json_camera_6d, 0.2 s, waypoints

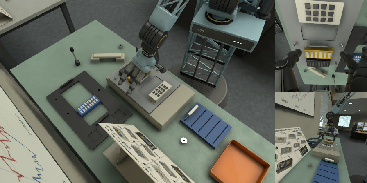R 26 -88 970, -11 43 90, -71 59 -37, 127, tips 0 -76 176, 30 125 157, 0 74 179, -30 124 157. Base. Camera 899, -3 -55 -84
{"arm": {"position": [0.026, -0.088, 0.970], "rotation": [0.693, 0.681, -0.236, -0.712, 0.595, -0.374], "gripper": 0.127, "thumb": [0.000, -0.076, 0.176], "index": [0.030, 0.125, 0.157], "middle": [0.000, 0.074, 0.179], "ring": [-0.030, 0.124, 0.157]}, "base": [0.000, 0.000, 0.000]}

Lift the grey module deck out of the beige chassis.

{"arm": {"position": [0.036, -0.089, 0.975], "rotation": [0.694, 0.681, -0.233, -0.711, 0.599, -0.368], "gripper": 0.128, "thumb": [0.000, -0.076, 0.176], "index": [0.030, 0.124, 0.157], "middle": [0.000, 0.073, 0.179], "ring": [-0.030, 0.124, 0.157]}, "base": [0.000, 0.000, 0.000]}
